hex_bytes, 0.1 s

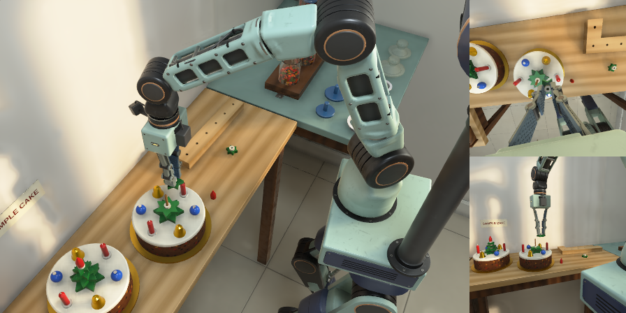R -139 836 671, 0 100 0, 35 0 94, 15. Camera 1018, 1 75 66, 100 -1 0

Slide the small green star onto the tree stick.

81A79D80C7F58027F2EA6
